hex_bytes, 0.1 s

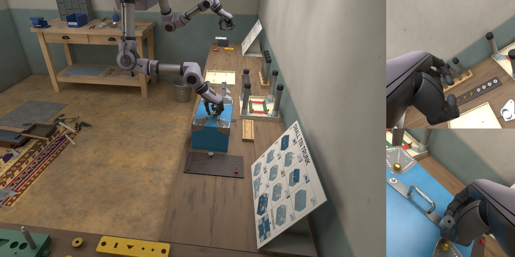R 101 650 1134, -1 100 1, 100 1 -2, 18, tips 15 28 124, 22 61 125, 5 60 125, -11 40 63, -27 38 57. L 225 420 1834, 5 100 0, -100 5 6, 7, tips 15 -31 108, 22 -62 109, 5 -43 74, -11 -40 66, -27 -38 59. Base. Camera 1623, 0 55 84, 100 0 0

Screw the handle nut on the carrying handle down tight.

7FC80C8037F9812A66F8880C8167F47FE7ED8078008008007FF8017E37FF8017EF800800800800800800EC5800800800800800800800800800800800800800800800800800800
